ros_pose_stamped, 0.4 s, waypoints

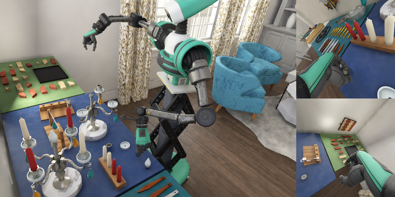R 498 -302 415, 2 5 -100, 83 -56 -1, 24, tips 15 20 124, 15 74 125, 6 44 74, -10 41 66, -22 40 59. L 306 337 60, 0 -1 -100, -16 -99 1, 14, tips 15 -26 124, 15 -66 125, 7 -44 67, -10 -40 59, -21 -40 53. Base. Camera 562 1089 891, -29 -80 -52, -95 29 9
right_pose: {position: {x: 0.4979, y: -0.3019, z: 0.4154}, orientation: {x: -0.882, y: -0.470, z: -0.022, w: 0.015}}
right_gripper: {position: 0.0241}
right_thumb: {thumb_x: 0.0146, thumb_y: 0.0197, thumb_z: 0.1241}
right_index: {index_x: 0.0153, index_y: 0.0739, index_z: 0.1254}
right_middle: {middle_x: 0.0064, middle_y: 0.0437, middle_z: 0.0737}
right_ring: {ring_x: -0.0099, ring_y: 0.0406, ring_z: 0.0657}
right_little: {little_x: -0.0218, little_y: 0.0395, little_z: 0.0592}
left_pose: {position: {x: 0.3063, y: 0.3373, z: 0.0598}, orientation: {x: 0.997, y: -0.081, z: -0.002, w: 0.003}}
left_gripper: {position: 0.0143}
left_thumb: {thumb_x: 0.0148, thumb_y: -0.0257, thumb_z: 0.1245}
left_index: {index_x: 0.0148, index_y: -0.0664, index_z: 0.1254}
left_middle: {middle_x: 0.0067, middle_y: -0.0437, middle_z: 0.0665}
left_ring: {ring_x: -0.0096, ring_y: -0.0400, ring_z: 0.0591}
left_little: {little_x: -0.0212, little_y: -0.0398, little_z: 0.0534}
base: {forward: 0.0000, left: 0.0000, turn_left: 0.000}

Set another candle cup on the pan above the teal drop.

right_pose: {position: {x: 0.4977, y: -0.3018, z: 0.4152}, orientation: {x: -0.882, y: -0.470, z: -0.022, w: 0.015}}
right_gripper: {position: 0.0239}
right_thumb: {thumb_x: 0.0148, thumb_y: 0.0198, thumb_z: 0.1242}
right_index: {index_x: 0.0153, index_y: 0.0736, index_z: 0.1254}
right_middle: {middle_x: 0.0064, middle_y: 0.0436, middle_z: 0.0732}
right_little: {little_x: -0.0209, little_y: 0.0396, little_z: 0.0586}
left_pose: {position: {x: 0.3313, y: 0.3134, z: 0.1500}, orientation: {x: 0.962, y: -0.273, z: 0.003, w: 0.024}}
left_gripper: {position: 0.0000}
left_thumb: {thumb_x: 0.0159, thumb_y: -0.0409, thumb_z: 0.1203}
left_index: {index_x: 0.0170, index_y: -0.0514, index_z: 0.1213}
left_middle: {middle_x: 0.0067, middle_y: -0.0442, middle_z: 0.0636}
left_ring: {ring_x: -0.0096, ring_y: -0.0413, ring_z: 0.0562}
left_little: {little_x: -0.0214, little_y: -0.0413, little_z: 0.0513}
